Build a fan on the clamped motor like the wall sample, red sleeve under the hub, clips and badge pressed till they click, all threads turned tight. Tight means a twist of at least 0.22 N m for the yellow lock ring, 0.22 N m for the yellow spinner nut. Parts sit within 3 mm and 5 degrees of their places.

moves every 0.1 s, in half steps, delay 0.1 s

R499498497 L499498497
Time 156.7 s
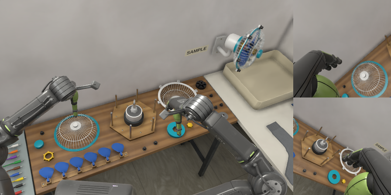C550 R533701394500600500472500596096t515488623i521606624m504606625r487607622l472604602e595684327 L437706414500600499527499404096t515512623i521394624m504394625r487393622l472396602e388685345

R497498497
R495498496499500504500
R489500494498502512500
R484502492494504521500e506512496
R476504489492504529500e507512492
R468502488489506536500e508518495
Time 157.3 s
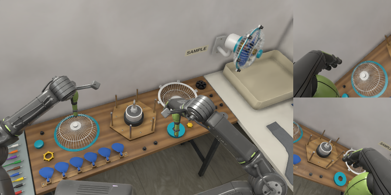C550 R531701393489599497474500597096t515488623i521606624m504606625r487607622l472604602e596685326 L437706414500600499527499404096t515512623i521394624m504394625r487393622l472396602e388685345

R462500486484506543500e511524498
R456494486479508552500e513530498 L497498497
R452486485476510561500e513534498
R449478483469512568500e513538500
R448466485464512574500e512542502
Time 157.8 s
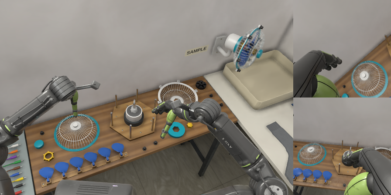C550 R518699389444581482480507598096t515488623i521606624m504606625r487607622l472604602e599692325 L437706414500600499527499404096t515512623i521394624m504394625r487393622l472396602e388685345

R451454489459512579500e513548505
R458442493451512582500e511550510
R463432502441510587500e507546515
R474428512431508590500e507550517
R487426523422508591500e502552524
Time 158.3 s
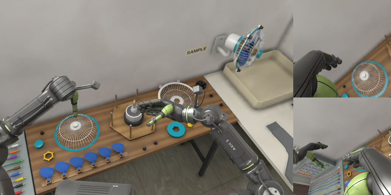C550 R506682388405507469473536589096t515488623i521606624m504606625r487607622l472604602e601703327 L437706414500600499527499404096t515512623i521394624m504394625r487393622l472396602e388685345

R495430537417504589500e500550530
R502442552409498586500e494544534
R506460566402494583500e490538539
R504484578395492579500e487534542 Le504498501
R495508585388488574500e485530548
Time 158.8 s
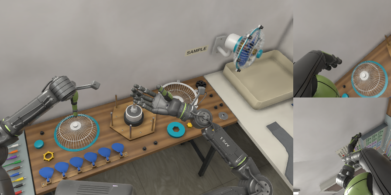C550 R507665403436423504432559544096t515488623i521606624m504606625r487607622l472604602e600716336 L437706414500600499527499404096t515512623i521394624m504394625r487393622l472396602e388685345

R479534588380486571500e479522552 Le502500501
R460566586379484563500e476514555
R445588569382484551500
R436602553377486545500
R447578536384492545500e473488545 Le503502499
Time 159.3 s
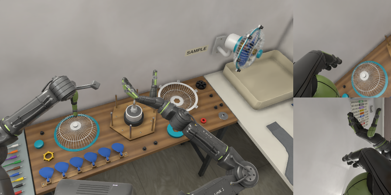C550 R500681428473448581404521482096t515488623i521606624m504606625r487607622l472604602e594721349 L437706414500600499527499404096t515512623i521394624m504394625r487393622l472396602e387685345

R470526519400498547500e478476537
R492482505418504549500e482476527
R497468497425506549500e482478521
R498478493426510545500e482476521
R493510491420512539500e486470516
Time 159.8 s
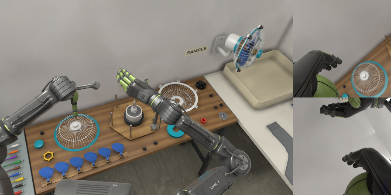C550 R494687433480518596408462488096t515488623i521606624m504606625r487607622l472604602e588717359 L437706414500600499527499404096t515512623i521394624m504394625r487393622l472396602e387684345

R493560489412516526500e490470511
R502592484410518514500e492470505
R509602476415522505500e495474502
R512592466423524502500e495478502
R517576459430524498500e495480502
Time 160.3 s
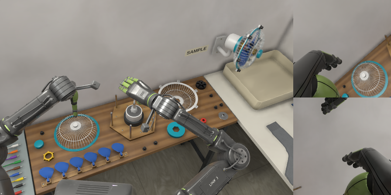C550 R495710428487580559419457540096t515488623i521606624m504606625r487607622l472604602e586709361 L437706414500600499527499404096t515512623i521394624m504394625r487393622l472396602e387685345

R519564458439524497500e496480501
R518550457448522496500e496478499
R517540459455520494500e496482501
R517530466464516493500e496486501
R513522471472514496500e498490499
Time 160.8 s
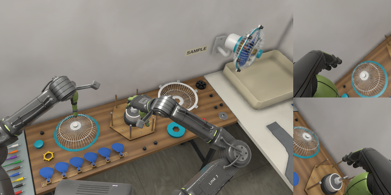C550 R501726416497599514429488570096t515488623i521606624m504606625r487607622l472604602e585704361 L437706414500600499527499404096t515512623i521394624m504394625r487393622l472396602e388685345

R510512478480510497500e498492499
R505506485488506498500
hold
R498500495498500499500
hold
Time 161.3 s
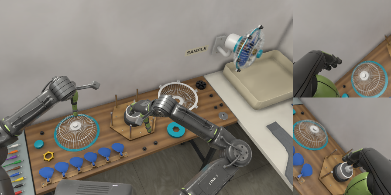C550 R503729411499600501434499575096t515488623i521606624m504606625r487607622l472604602e585702360 L437706414500600499527499404096t515512623i521394624m504394625r487393622l472396602e388685345

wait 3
R499496497
R498494495
hold
hold
L496500494
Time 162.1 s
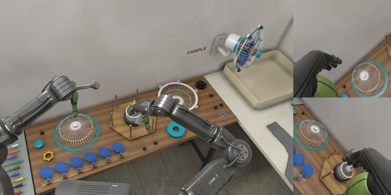C550 R503729411499600500434500575096t515488623i521606624m504606625r487607622l472604602e585702360 L437706414500600499527499404096t515512623i521394624m504394625r487393622l472396602e388685345

L480506484500504500500
L457514472500508500500
L428522457501512498500
L408530443501518498500
L398536435500520500500
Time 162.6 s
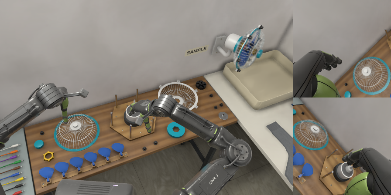C550 R503729411499600500434499575096t515488623i521606624m504606625r487607622l472604602e584702361 L429709409500600499522499402096t515512623i521394624m504394625r487393622l472396602e377689341

L398538435500520500500
R501498498 L400538436500520500500e414544414
L400536436499520502500
L400536436497520501500
L398536435498518499500
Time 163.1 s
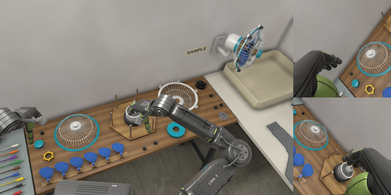C550 R503729411499600500434499575096t515488623i521606624m504606625r487607622l472604602e585702360 L399720390499600500501500400096t515512623i521394624m504394625r487393622l472396602e352702319

L399536438500518500500
L403536439500518500500
L424528451500516500500
L448518466500512500500
L475508482
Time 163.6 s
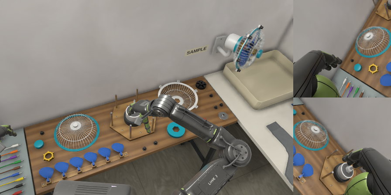C550 R502729411500600500434500575096t515488623i521606624m504606625r487607622l472604602e585702360 L376729376500600500486500401096t515512623i521394624m504394625r487393622l472396602e341713291

hold
hold
hold
hold
hold
L501496496
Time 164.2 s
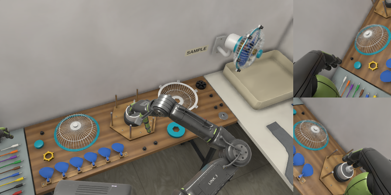C550 R503729411500600500434500575096t515488623i521606624m504606625r487607622l472604602e584702361 L373730374500600500484500401096t515512623i521394624m504394625r487393622l472396602e341714288

hold
L501496496
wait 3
B501498500
B503492502
B506484504
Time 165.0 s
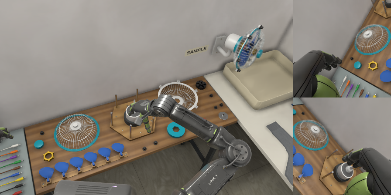C550 R503729411500600500434500575096t515488623i521606624m504606625r487607622l472604602e585702361 L373730374500600500484500401096t515512623i521394624m504394625r487393622l472396602e341714288

B509474505
B512466506
B514458508
B517452510
B519446511
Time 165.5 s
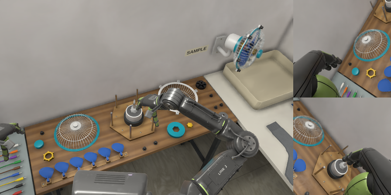C550 R511729419500600500433500574096t515488623i521606624m504606625r487607622l472604602e596702372 L382730380500600500486500401096t515512623i521394624m504394625r487393622l472396602e354714295

B521442511
B522438512
B523437513
B523435513
B524434513
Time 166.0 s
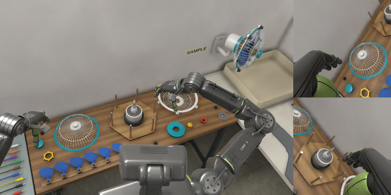C550 R534729442500600500429500570096t515488623i521606624m504606625r487607622l472604602e619702397 L407730397500600500490500400096t515512623i521394624m504394625r487393622l472396602e381714309

B523436513
B522440512
B520443511
B519447511
B517453510
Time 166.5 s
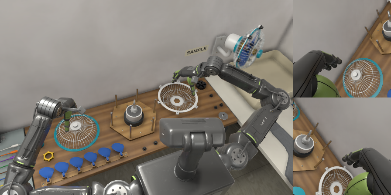C550 R556729466499600500426500567096t515488623i521606624m504606625r487607622l472604602e643702425 L432730415500600499495499400096t515512623i521394624m504394625r487393622l472396602e409714325

B514460508
B511467506
B509475505
B506484503
B503493502
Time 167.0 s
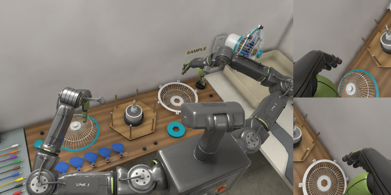C550 R568729480499600500424500565096t515488623i521606624m504606625r487607622l472604602e656702442 L445730426500600499498499400096t515512623i521394624m504394625r487393622l472396602e425714336

hold
hold
hold
hold
hold
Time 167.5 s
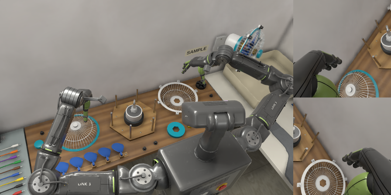C550 R569728482500600500424500565096t515488623i521606624m504606625r487607622l472604602e657702444 L446730426500600500499500400096t515512623i521394624m504394625r487393622l472396602e427714337

hold
hold
hold
hold
hold
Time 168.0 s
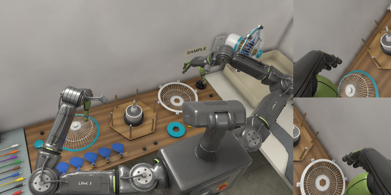C550 R569729482500600500424500565096t515488623i521606624m504606625r487607622l472604602e657702444 L446730427500600499498499400096t515512623i521394624m504394625r487393622l472396602e427714337

Ri501500500m501500500r500484501l500495502
Ri502500500r500456492l502471507
Rm502500500r502437465l506442492
Ri502500500r503451448l507441464
Rr502477456l505465455
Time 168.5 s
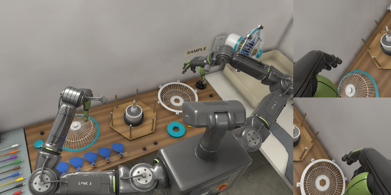C550 R569729482500600500424500565096t515488623i523605624m505606625r488563613l473574609e657702444 L446730427500600500498500400096t515512623i521394624m504394625r487393622l472396602e427714337

Rl501492466
Rr500500495l500501486
Rt500497499i498505498m498507499r500501497l501500498
Rt499487494i498506497l501499501
Rt498486494
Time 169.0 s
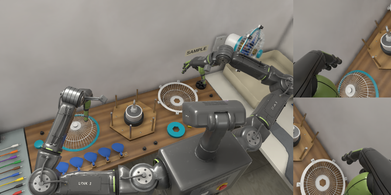C550 R569729482500600500424500565096t515487623i524606624m506608625r490540569l479539562e657702444 L446730427500600500498500400096t515512623i521394624m504394625r487393622l472396602e427714337

Ri499503499
hold
hold
Rt500497498
hold
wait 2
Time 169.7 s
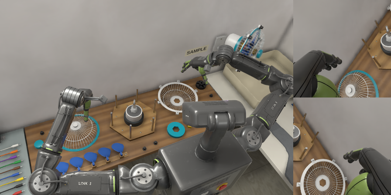C550 R569729482500600500424500565096t514474616i522612622m504613624r490541568l479538563e657702444 L446730427500600500498500400096t515512623i521394624m504394625r487393622l472396602e427714337

hold
hold
R503498499
R504500499
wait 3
R496516488
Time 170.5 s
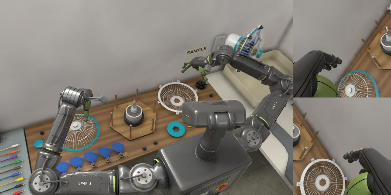C550 R570729482500600500424500565096t514474616i522612622m504613624r490541568l479538563e658702444 L446730427500600500498500400096t515512623i521394624m504394625r487393622l472396602e427714337

R491540478499500502500
R486570467497500503500
R483594460497500503500
R481606453497500503500
R479608452496500505500e501528503
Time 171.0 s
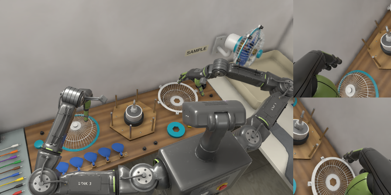C550 R566743476498600499424500565096t514474616i521612622m504613624r490541568l479538563e659707443 L446730427500600500498500400096t515512623i521394624m504394625r487393622l472396602e427714337

R479606452493500508500e499528504
R481608453488500509500e495532507
R482606455484500514500e501538504
R482606455483500517500e498542506
R482606455484500515500
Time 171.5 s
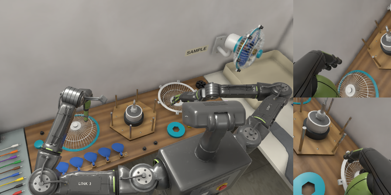C550 R560775463489599488424500565096t514474616i521612622m504613624r490541568l479538563e659716445 L446730427500600500498500400096t515512623i521394624m504394625r487393622l472396602e427714337

R483602458486500514500
R486580467490500509500
R493556478494500506500
R496528488
hold
